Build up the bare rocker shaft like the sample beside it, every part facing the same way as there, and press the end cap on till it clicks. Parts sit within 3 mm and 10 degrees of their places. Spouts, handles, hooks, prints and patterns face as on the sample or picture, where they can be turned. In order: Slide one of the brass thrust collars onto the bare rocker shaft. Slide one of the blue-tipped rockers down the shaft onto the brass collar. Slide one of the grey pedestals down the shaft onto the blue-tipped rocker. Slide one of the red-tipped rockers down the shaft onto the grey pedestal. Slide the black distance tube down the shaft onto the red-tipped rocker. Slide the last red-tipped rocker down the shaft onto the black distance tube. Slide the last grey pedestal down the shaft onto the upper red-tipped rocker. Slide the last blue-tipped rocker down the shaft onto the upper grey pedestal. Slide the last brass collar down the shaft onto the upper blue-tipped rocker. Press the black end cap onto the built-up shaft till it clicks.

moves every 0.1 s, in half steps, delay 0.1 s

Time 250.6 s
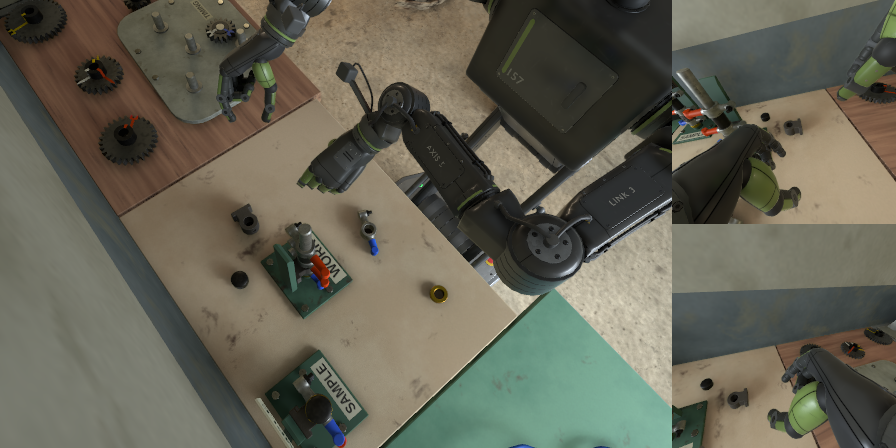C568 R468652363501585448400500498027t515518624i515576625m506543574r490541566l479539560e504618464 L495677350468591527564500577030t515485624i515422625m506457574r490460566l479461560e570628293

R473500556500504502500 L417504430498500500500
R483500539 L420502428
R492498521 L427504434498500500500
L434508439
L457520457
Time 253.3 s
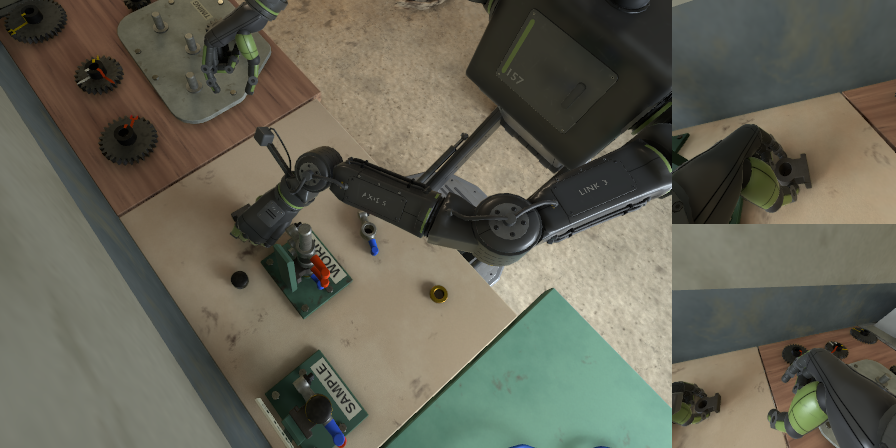C568 R460652377499586448400500501027t515518624i515576625m506543574r490541566l479539560e512619474 L466694329470592525564500577021t515478624i515428625m506457574r490460566l479461560e566638304

Lt500497500i500504500
Lt500496500
Lt501500500i500501500
Lt501488497i501511497m500500498r500500499l500500499
L504494499t502477493i503523493m500500497r500500497l501500497
L504476499t503469489i505530488m500500497
L506456501m500500497r500500497
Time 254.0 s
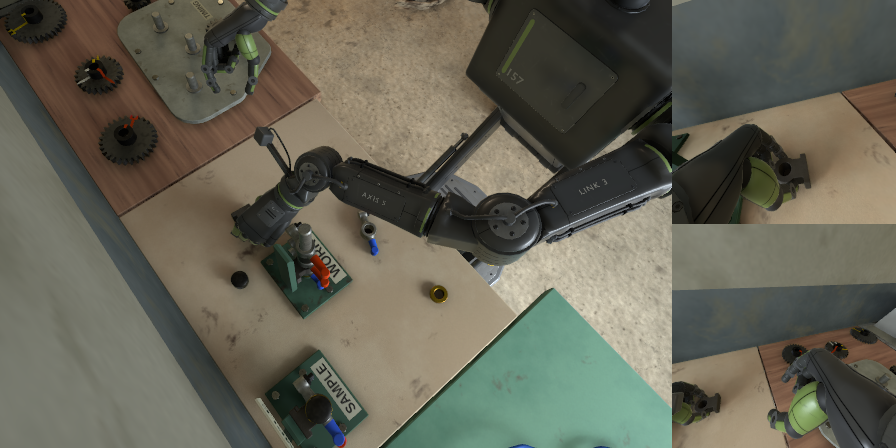C568 R460652377499586448400500501027t515518624i515576625m506543574r490541566l479539560e512619474 L466694329470592525564500577016t515475624i515431625m506457573r490460565l479461559e566638304

L517444509500496500500t505470489i501530488m500500497r500500497l501499497e498468489
L532446516500490500500t510471490m500500497e501468486
L557462531500482500500t515472490i491528487m500500497r500500497e505482485
L580480541500476500500t515471489i500530487m500500497r500500497l500500498e507494485
L589494549500474500500i504529488m501500497l500500498
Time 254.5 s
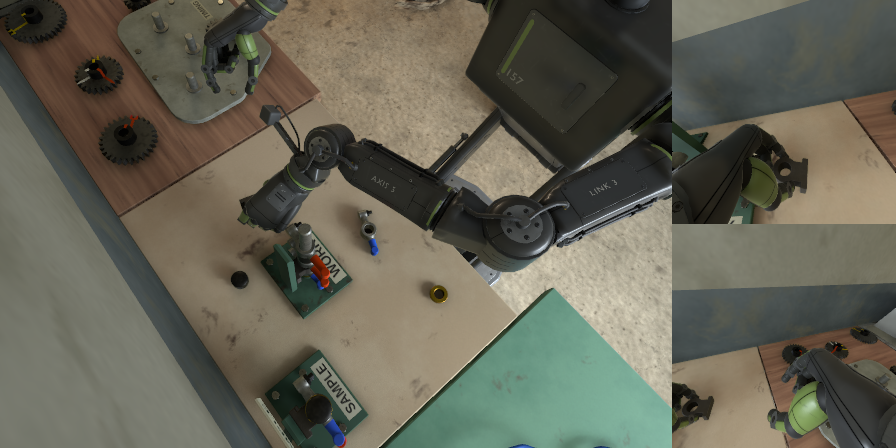C568 R460652377499586448400500501027t515518624i515576625m506543574r490541566l479539560e512619474 L470683332469592523559500580014t510473623i518432625m506457568r491460561l480460555e567631300

L589502549500474500500t504469488m501500497r499499497l500500498e503530505
L587508549500474500500e501540514
L577514543500476500500m500499498l500499499e498534520
L554530528500482500500e498530520
L530544516
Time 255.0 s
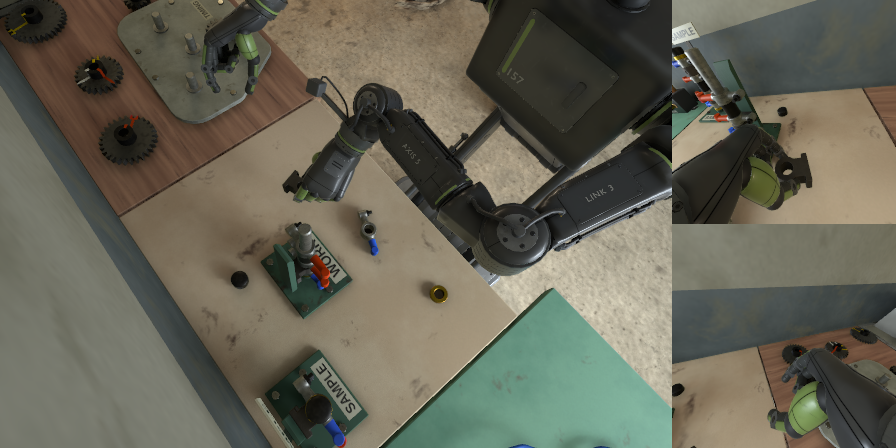C568 R460652377499586448400500501027t515518624i515576625m506543574r490541566l479539560e512619474 L494684345463592514537501593015t519474624i516432625m507456564r490459557l479460552e568638300

L513542506t502470488m500499499r500498499l500499499e506538511
L506532501t501477492i502523492r500499499e508540510
L502518498500498500500t500492498i500508498r500500499l501500500
Lt501501500i501499500m500501501r500501501l500501501
Lt500503500i501496500r500501501
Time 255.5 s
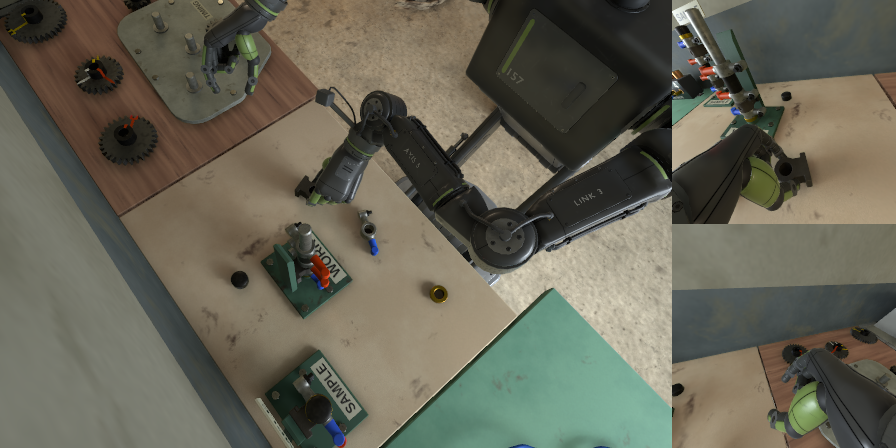C568 R460652377499586448400500501027t515518624i515576625m506543574r490541566l479539560e512619474 L498693347463592512533501594016t518475624i515432625m507455563r490458556l478459551e569646303

Lt501504500i501495500
Lt499509500i500491500m500501505r500500503l501501502
Lt498507500i500494500m500501507r500501503l501501505
Lt497503500i499497500m500501507r500499505
L504494499t498502500i500498500m499500506r500501505
